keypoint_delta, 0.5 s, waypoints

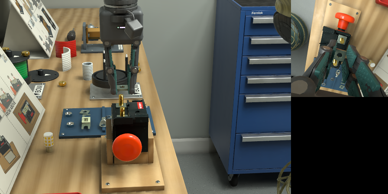R -45 338 909, 0 100 0, -100 0 -9, 22. Camera 525, 0 38 93, 100 0 0

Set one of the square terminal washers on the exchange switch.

R495502478478499495521499499
